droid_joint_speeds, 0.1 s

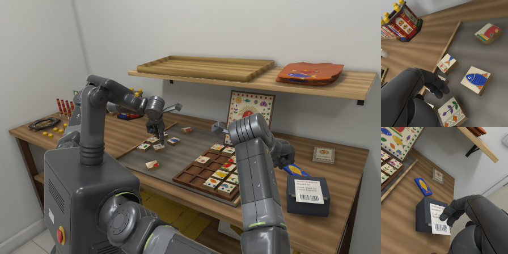R joints 144 82 -88 123 92 -81 34, 448 -322 1010, 17 3 -99, 97 17 17, 54, tips 15 12 124, 24 81 126, 6 82 125, -10 40 66, -22 39 59. L joints 134 57 -111 115 73 -105 119, 506 340 868, 2 -1 -100, -39 -92 0, 54, tips 15 -12 125, 24 -81 126, 7 -82 126, -10 -40 66, -21 -39 60. Torso joints 124. Base. Camera -107 -731 1450, 54 74 -40, 78 -62 -9

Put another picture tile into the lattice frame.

[-0.01, 0.00, -0.01, 0.01, -0.01, 0.01, 0.01, 0.44, 0.000, 0.000, 0.000, 0.000, 0.000, 0.000, 0.000, 0.000, 0.000, 0.000, 0.000, 0.000, 0.000, 0.000, 0.000, -0.08, 0.00, -0.12, -0.01, -0.01, 0.00, 0.24, 0.44, 0.000, 0.000, 0.000, 0.000, 0.000, 0.000, 0.000, 0.000, 0.000, 0.000, 0.000, 0.000, 0.000, 0.000, 0.000, 0.005, 0.000, 0.000, 0.00]
